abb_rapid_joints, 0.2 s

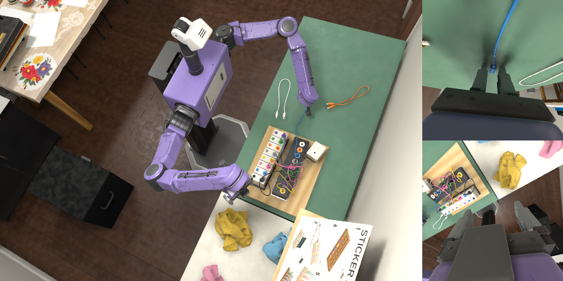R joints 154 67 52 91 -8 -146 101, 441 -419 1209, 0 0 -100, -36 -93 0, 94. L joints 95 33 59 90 47 112 -56, 495 267 839, -13 52 -85, -97 -24 0, 25. Torso joints 750. Base. Camera 660 -636 2490, -30 26 -92, 89 42 -17
T_ROB_R: MoveAbsJ [154.4,66.5,51.7,91.1,-7.8,-146.4,100.8], vmax, fine, tool0;
T_ROB_R: g_MoveTo 94.0;
T_ROB_L: MoveAbsJ [94.8,33.2,59.1,90.0,46.6,112.4,-55.6], vmax, fine, tool0;
T_ROB_L: g_MoveTo 25.2;
Set_torso [750.2];
Set_base [0.0,0.0,0.0];

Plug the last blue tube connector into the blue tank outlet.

T_ROB_R: MoveAbsJ [154.3,66.4,51.7,90.9,-7.8,-146.3,100.7], vmax, fine, tool0;
T_ROB_L: MoveAbsJ [94.4,33.1,59.1,89.8,46.6,112.0,-55.4], vmax, fine, tool0;
